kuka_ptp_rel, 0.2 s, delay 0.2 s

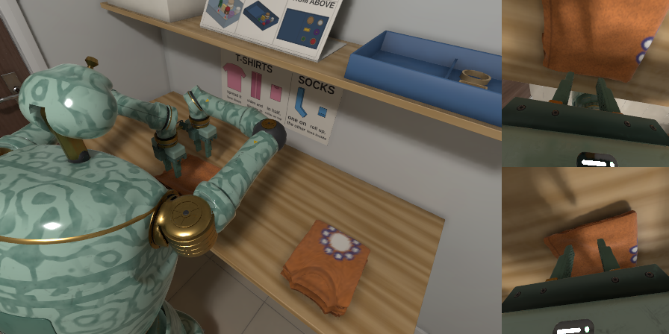R joints 116 23 -95 94 -117 107 59, 549 -76 93, 1 -1 -100, -39 -92 1, 42. L joints 113 9 -88 109 133 -112 113, 417 -22 95, 0 1 -100, -40 -92 -1, 40. Torso joints 168. Base. Camera -161 -429 732, 72 17 -67, 27 -96 4

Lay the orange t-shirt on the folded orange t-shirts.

R: PTP_REL {A1 -0.15, A2 4.11, A3 -0.26, A4 4.12, A5 -0.39, A6 -0.59, A7 -0.21}
L: PTP_REL {A1 0.01, A2 -3.88, A3 -0.52, A4 -2.24, A5 -0.76, A6 1.16, A7 1.78}
L: GRIP(37.1)
